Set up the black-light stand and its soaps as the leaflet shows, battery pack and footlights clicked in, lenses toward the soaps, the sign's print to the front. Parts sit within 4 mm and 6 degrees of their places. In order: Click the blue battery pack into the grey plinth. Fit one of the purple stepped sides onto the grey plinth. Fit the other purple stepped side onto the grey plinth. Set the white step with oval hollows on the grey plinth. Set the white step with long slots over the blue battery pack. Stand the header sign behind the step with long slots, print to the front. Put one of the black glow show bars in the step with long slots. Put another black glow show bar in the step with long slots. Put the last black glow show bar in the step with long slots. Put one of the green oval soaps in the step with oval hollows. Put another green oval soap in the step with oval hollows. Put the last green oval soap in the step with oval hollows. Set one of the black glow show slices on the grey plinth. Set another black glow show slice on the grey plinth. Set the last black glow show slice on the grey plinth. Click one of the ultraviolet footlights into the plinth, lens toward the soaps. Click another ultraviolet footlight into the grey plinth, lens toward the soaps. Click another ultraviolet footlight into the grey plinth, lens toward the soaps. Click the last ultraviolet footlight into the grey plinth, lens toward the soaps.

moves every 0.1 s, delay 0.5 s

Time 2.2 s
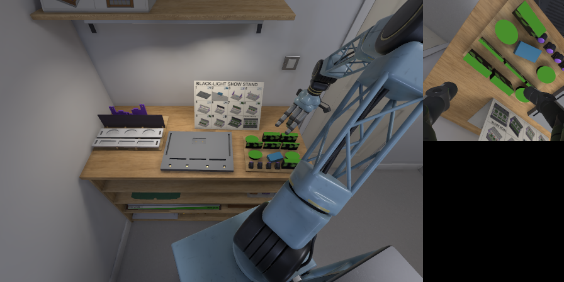C550 R609675426492600505422497438102t500432676i530621660m500557678r470621660e590536333

Rt500501499m500508500
Rt500503500i500505496m500510501r500505496
Rt500502500i500505496m500505500r500505496
Rt500501500i500502498m500503500r500502498 B500500502
Rt500498500 B500500508
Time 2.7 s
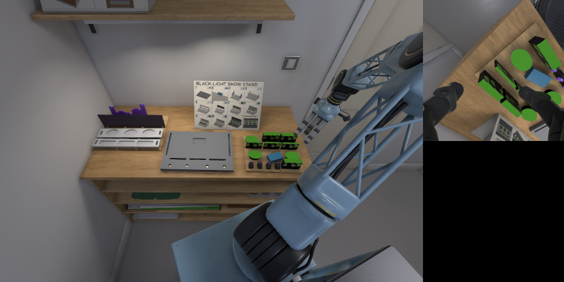C550 R627681420491599506426498433080t500442676i530620661m500545678r470620661e601542329

Ri500502498r500502498 B500500517
B500500526
R498500501 B500500534
B500500542
B500500549
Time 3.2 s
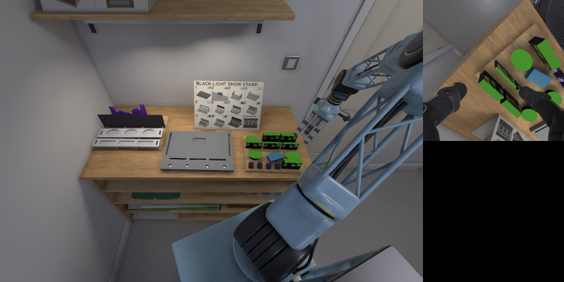C550 R627681420491599506426498433082t500446676i530624658m500551678r470624658e601541329

B500500555
B500500560
R499500500 B500500565
B500500570
B500500574
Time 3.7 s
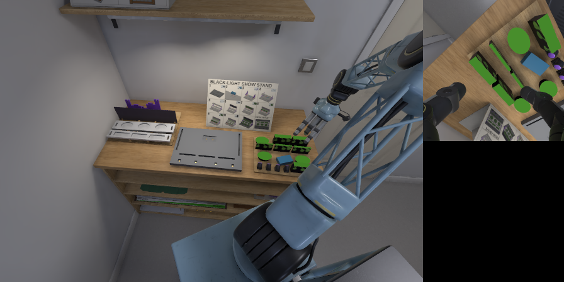C550 R627681420491599507426498433085t500445676i530623659m500553678r470623659e601542329

R499499500 B500500576
B500500577
B500500578
B500500578
B500500576
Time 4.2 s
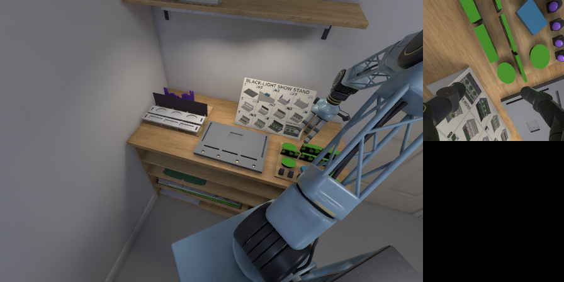C550 R626681420491599506426498433085t500445676i530623659m500553678r470623659e601542330

B500500574
B500500571
B500500566
B500500561
B500500556
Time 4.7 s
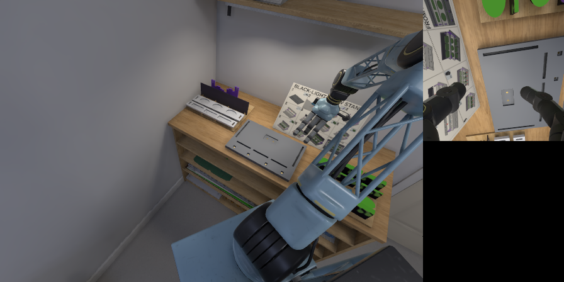C550 R626681420491599506426498433085t500445676i530623659m500553678r470623659e600541330

B500500550
R501500500 B500500543
R501500499 B500500535
R501500499 B500500527
B500500519
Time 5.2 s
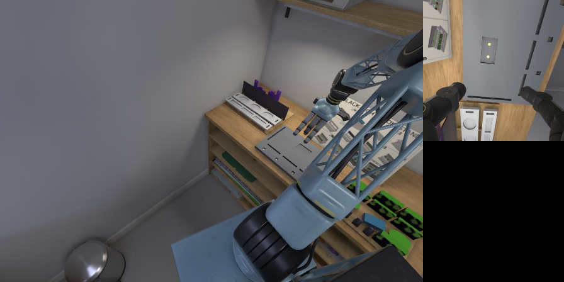C550 R626681420491599506426498433085t500445676i530623659m500553678r470623659e600541330

B500500511
R501500499 B502500503
B510500500
B521500499
B533500499
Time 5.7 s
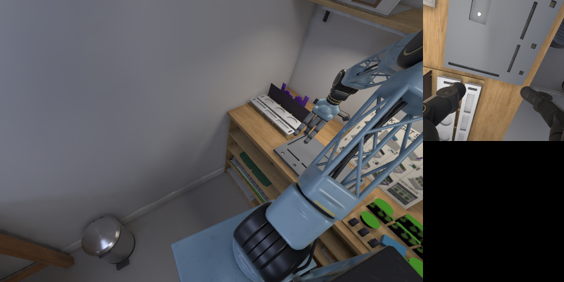C550 R627681420491599506426498433085t500445676i530623659m500553678r470623659e601541330

B543500500
B551500500
B558500500
B563500500
B565500500
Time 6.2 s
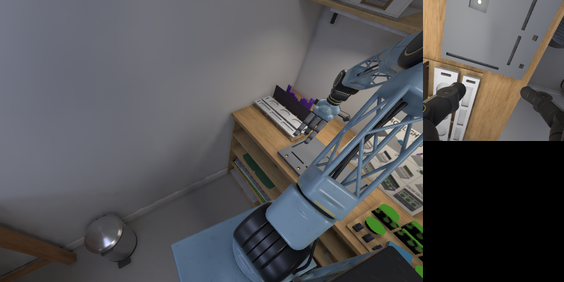C550 R627681420491599507426498433085t500445676i530623659m500553678r470623659e600541330

B565500500
B563500500
B558500500
B551500500
B543500500
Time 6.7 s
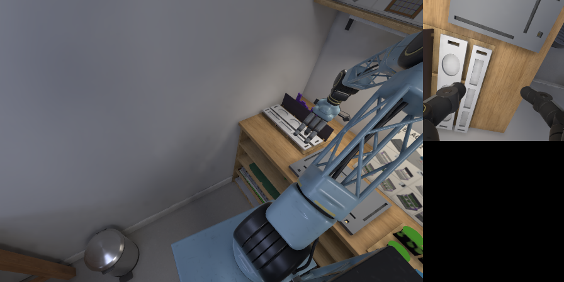C550 R627681420491599507426498433085t500445676i530623659m500553678r470623659e601541329

B534500500
B522500500
B510500500
B502500497
B500500492
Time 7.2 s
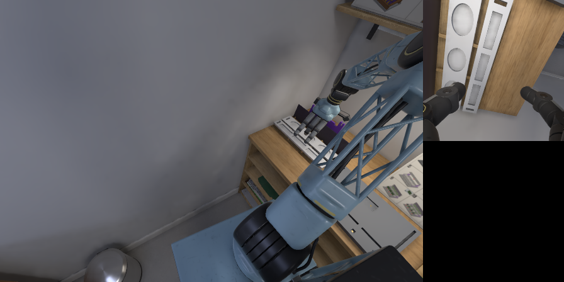C550 R627681419491599506426498433085t500445676i530623659m500553678r470623659e601541329

B500500484
B500500477
R501500499 B499500469
B499500463
B500500456
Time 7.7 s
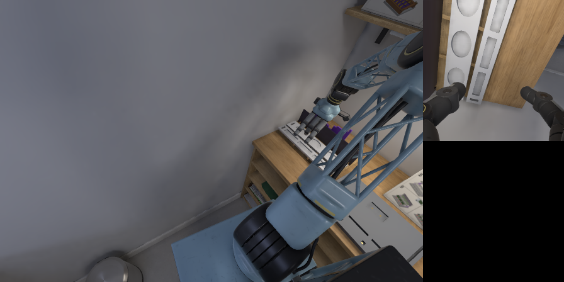C550 R627681420491599506426498433085t500445676i530623659m500553678r470623659e601541330

R500499500 B500500451
R501499500 B500500445
B500500440
B500500435
B500500432
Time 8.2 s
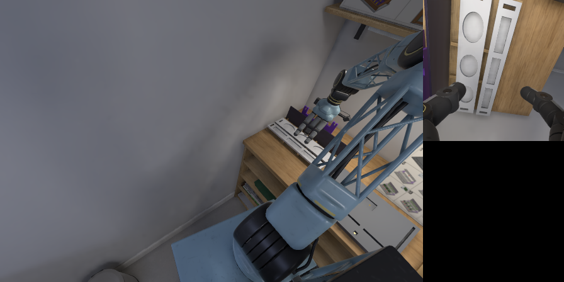C550 R627681419491599506426498433085t500445676i530623659m500553678r470623659e601541329

R500500499 B500500428
B500500425
B500500423
R500500499500501500500 B500500422
B500500421
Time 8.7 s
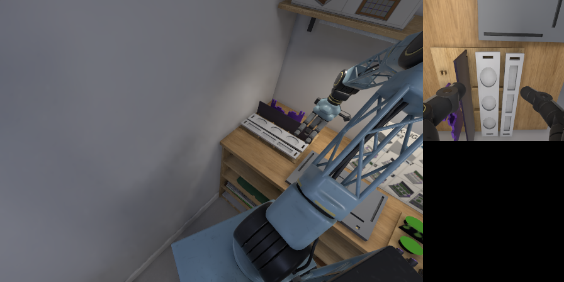C550 R627681419491599506426498433085t500445676i530623659m500553678r470623659e601541329

B500500420
B500500421
B500500423
B500500425
B500500426
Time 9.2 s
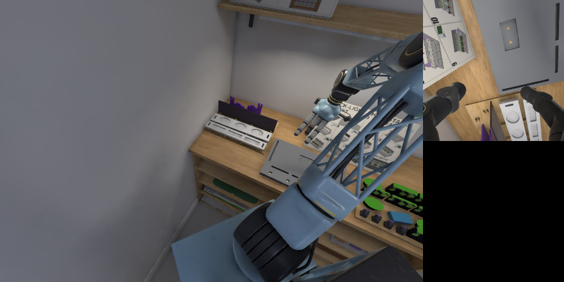C550 R628681419491599506426498433085t500445676i530623659m500553678r470623659e601542329

B500500429
B500500434
B500500439
R499500501 B500500443
B500500448
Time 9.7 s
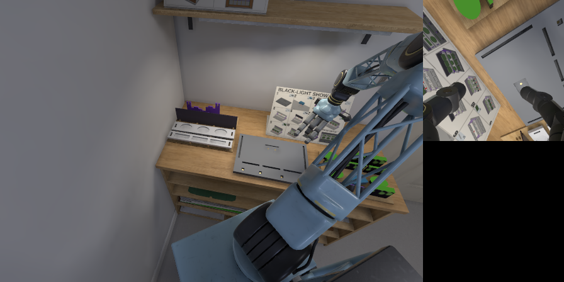C550 R628681419491599506425498433085t500445676i530623659m500553678r470623659e601541329

B500500454
R499499500 B500500461
B500500467
B500500474
R499500500 B500500481
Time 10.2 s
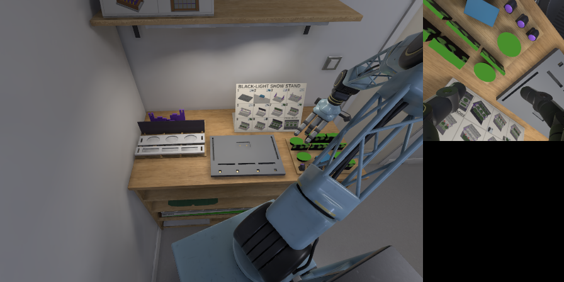C550 R628681419491599506425498433085t500445676i530623659m500553678r470623659e601542329

R499500500500499500500 B500500488
R498500501
hold
hold
hold
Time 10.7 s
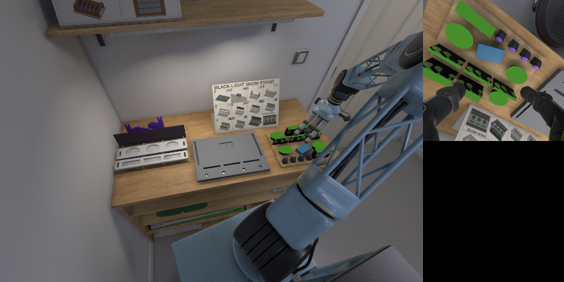C550 R627681419491599506425498433085t500445676i530623659m500553678r470623659e601541329

hold
R499510500500499500500
R499522501
R499537502
R499548502
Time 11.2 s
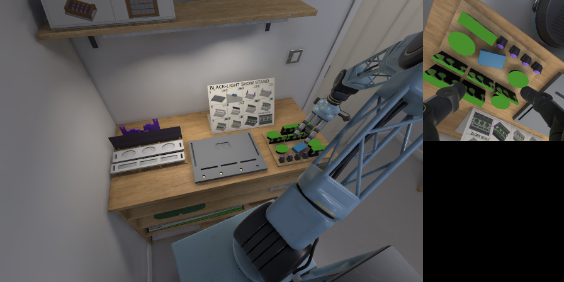C550 R627681420491599506426498433085t500445676i530623659m500553678r470623659e601542329

R498551501
R498546501
R499536500
R500525500
R499512500
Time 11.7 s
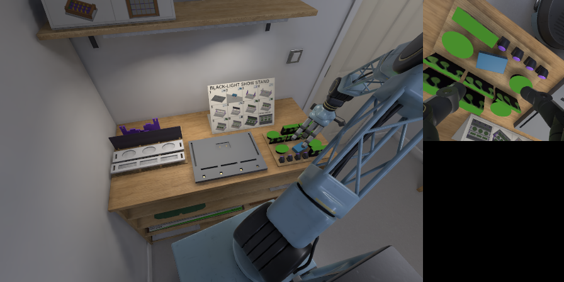C550 R627693420491599506427497432085t500445676i530623659m500553678r470623659e604546333

R499503500
hold
hold
hold
hold
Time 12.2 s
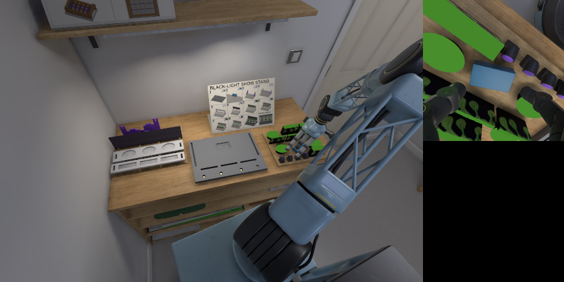C550 R626713421491599506427497432085t500445676i530623659m500553678r470623659e609559341

hold
R501500499
hold
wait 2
R500508501498502499500t500498500m500502500
R501516501497503498500
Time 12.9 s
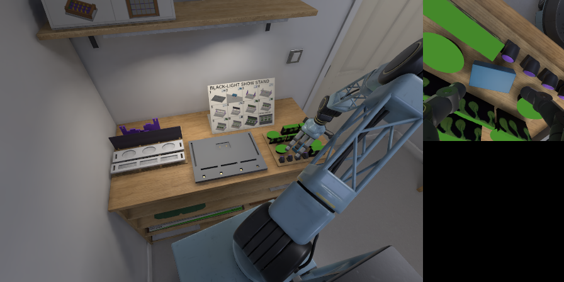C550 R626713421491599506427498432085t500445676i530623659m500553678r470623659e610559341

R500520501
R500516501499501499500
R501510499
hold
hold
hold
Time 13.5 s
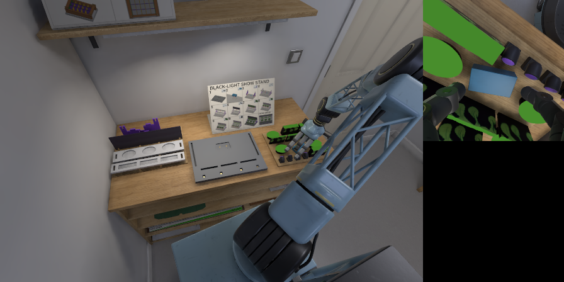C550 R626716421492600504425497434087t500444676i530623659m500554678r470623659e609561344

Rt500501500i500502498m500498500r500502498
Rt500505500m500495500
hold
Rm500495500
Rt500504500m500495500
